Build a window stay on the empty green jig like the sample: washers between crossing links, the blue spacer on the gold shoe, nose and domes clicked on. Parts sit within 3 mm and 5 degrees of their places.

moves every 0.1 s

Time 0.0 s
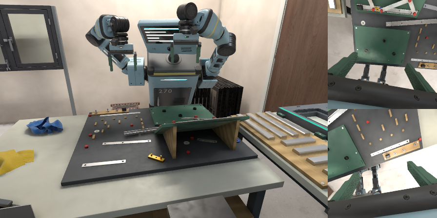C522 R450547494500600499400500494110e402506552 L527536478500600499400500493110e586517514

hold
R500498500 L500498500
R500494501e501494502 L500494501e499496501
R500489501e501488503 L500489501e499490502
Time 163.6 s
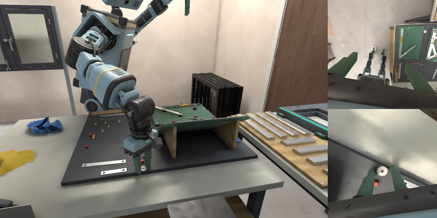C522 R484609378501600500437500422030e429520421 L538477563501600500494500400110e495459617

hold
hold
hold
hold
R500490504
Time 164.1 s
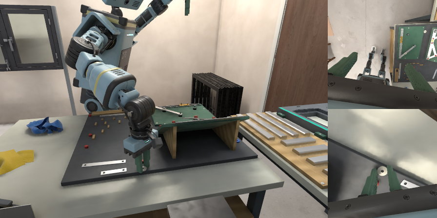C522 R484608378501600500437500422022e429520421 L538477563501600500494500400110e495459617

R499481511
R495482527
R492489544500499500500
R491494552
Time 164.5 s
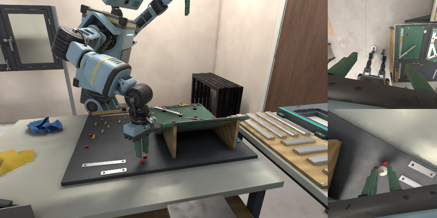C522 R482602392501600499438500421022e421511420 L538477563501600500494500400110e495459617

R492496554501499500500
R492499553501499500500
R492500554501499500500
R494500554501499500500e492497500
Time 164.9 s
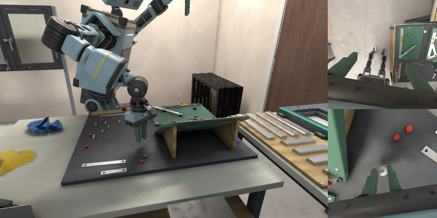C522 R479601415501600499439500421022e414504420 L538478563501600500494500400110e495459617

R498499554500498500500
R505497553
R505501554501499502500
R516496551501499500500
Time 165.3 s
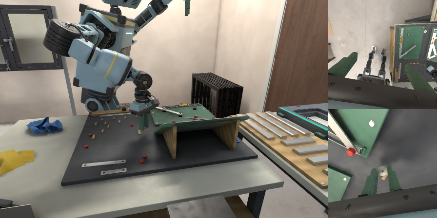C522 R481600438501600499441500419022e416506420 L538478563501600500494500400110e495458617

R521496548
R527496545500499500500
R533495542500499500500
R538494538500499500500
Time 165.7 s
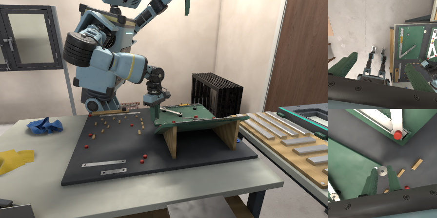C522 R494598457501600499442500419022e428515421 L538477563501600500494500400110e495458617

R541493534500499500500
R542493531500499500500
R543493530500498499500
R543494530
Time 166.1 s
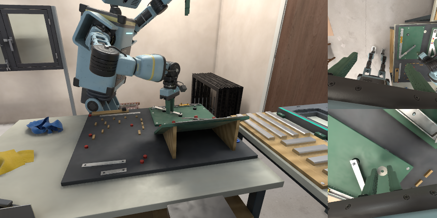C522 R512595470501600499444500417022e447526427 L538477563501600500494500400110e495458617

R542494529500499500500
R534495524
R523497517
R512498508
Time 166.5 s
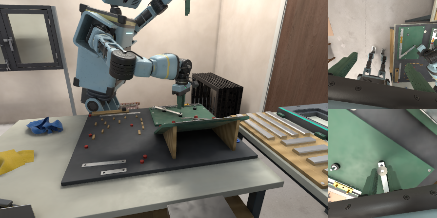C522 R525593479500600500444500417022e461531435 L538477564501600500494500400110e495458617

hold
hold
hold
R497508501
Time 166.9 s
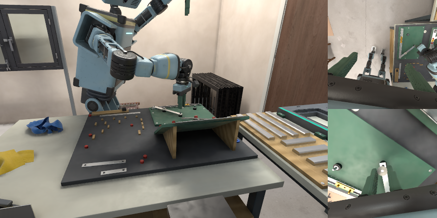C522 R526593479501600500444500417022e462531436 L538477563501600500494500400110e495458617

R495515502
R495514502
R498509501500498500500
R500506500500492500500
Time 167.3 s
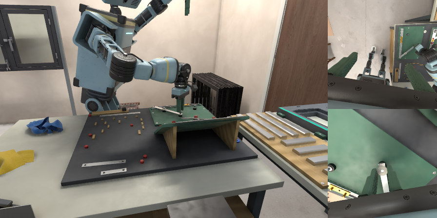C522 R524599480501600500446500416022e461533436 L538477563501600500494500400110e495458617

R500506500500485500500
R500506500500482500500
R500507500500483500500
R500509500500489500500
